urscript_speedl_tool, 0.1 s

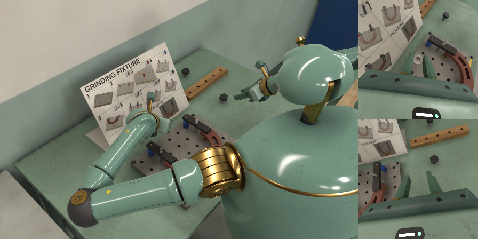R 268 804 979, -55 68 48, 66 -1 75, 40. L -32 817 830, 28 64 71, 93 0 -37, 23. Base. Camera 960, 2 70 72, 100 -3 0

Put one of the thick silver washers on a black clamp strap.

speedl(in_tool([0.000, 0.000, 0.000, 0.00, 0.00, 0.00]), a=5) # right
rq_move(161) # right
speedl(in_tool([0.104, 0.147, 0.138, -0.30, -0.01, 0.24]), a=5) # left
rq_move(224) # left
set_base([0.000, 0.000, 0.00])
